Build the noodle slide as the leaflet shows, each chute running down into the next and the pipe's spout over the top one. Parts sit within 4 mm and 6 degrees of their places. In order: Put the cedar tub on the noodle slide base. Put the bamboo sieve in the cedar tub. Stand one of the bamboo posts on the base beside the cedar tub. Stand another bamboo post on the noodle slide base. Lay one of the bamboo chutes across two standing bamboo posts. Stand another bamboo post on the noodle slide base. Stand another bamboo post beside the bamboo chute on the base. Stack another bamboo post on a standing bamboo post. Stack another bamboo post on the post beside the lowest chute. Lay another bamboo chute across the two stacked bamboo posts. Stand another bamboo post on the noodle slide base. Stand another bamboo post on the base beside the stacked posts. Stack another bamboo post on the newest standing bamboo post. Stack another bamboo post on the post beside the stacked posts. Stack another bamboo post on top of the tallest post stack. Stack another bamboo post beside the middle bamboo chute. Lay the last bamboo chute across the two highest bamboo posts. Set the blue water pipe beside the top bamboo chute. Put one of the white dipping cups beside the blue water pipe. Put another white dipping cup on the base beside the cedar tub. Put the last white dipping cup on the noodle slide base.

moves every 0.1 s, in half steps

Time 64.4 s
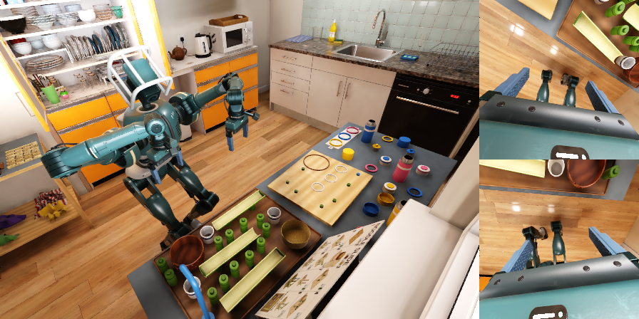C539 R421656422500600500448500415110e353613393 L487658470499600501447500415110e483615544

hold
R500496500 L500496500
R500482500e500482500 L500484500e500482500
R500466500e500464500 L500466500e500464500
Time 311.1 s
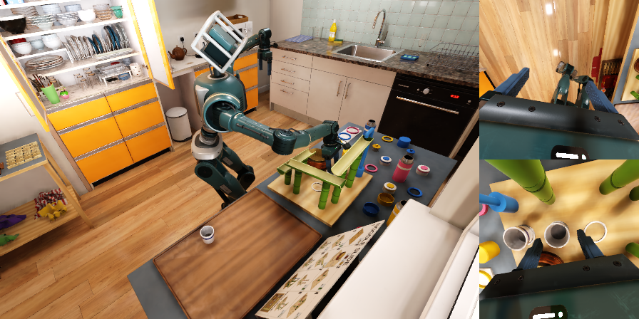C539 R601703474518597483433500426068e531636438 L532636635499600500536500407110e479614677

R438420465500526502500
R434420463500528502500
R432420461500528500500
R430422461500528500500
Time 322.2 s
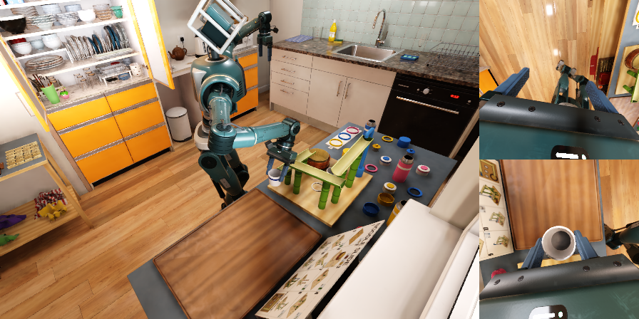C539 R525676432471590468427501568057e477610409 L532615635499600500536500407110e479594677

R601460547502478490500e588492513 Le498496500
R601462547502478490500e590490519
R601466547500476494500e594492525
R601476549498476504500
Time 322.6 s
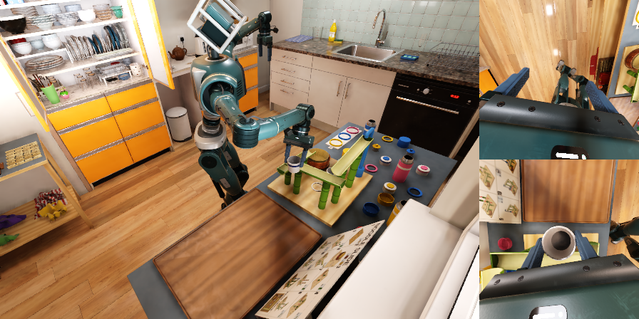C539 R544669441481592465418504557057e496608413 L532615635499600500536500407110e479593677

R603486549498476510500
R603494549498476508500
R603500549498476504500
R597514547500478502500
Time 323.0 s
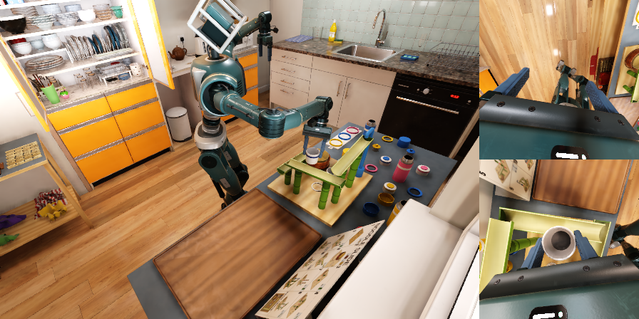C539 R568667452482590460408500540057e518608425 L532615635499600500536500407110e479593677

R587532541500480500500
R564558529500486498500
R542582517500490498500
R522602508e520538526
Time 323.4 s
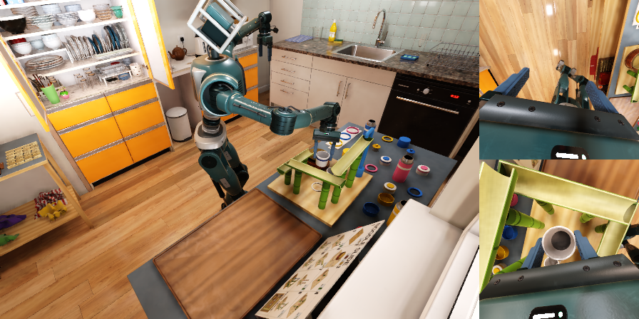C539 R581681458486590459405499531057e530613435 L532615635499600500536500407110e479593677

R512614504e518542526
R506616500500498498500
R502612500
R500592500
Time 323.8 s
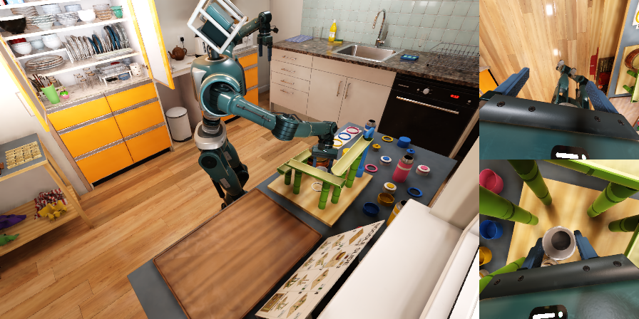C539 R582704459487590458405500530057e533622441 L532615635499600500536500407110e479593677

R498568500
R500536498
hold
R500500500
hold
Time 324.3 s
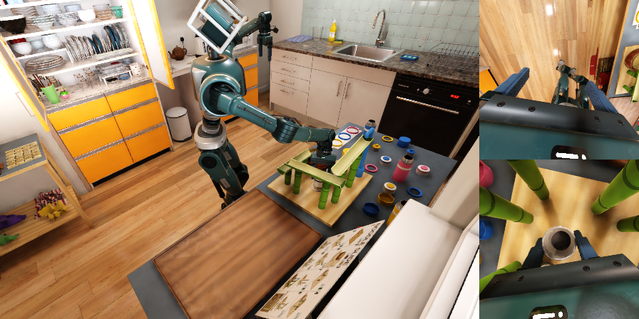C539 R582711459487590458405500530057e533627443 L532615635499600500536500407110e479593677

R498502500
R498516502
R496530502
R498530502
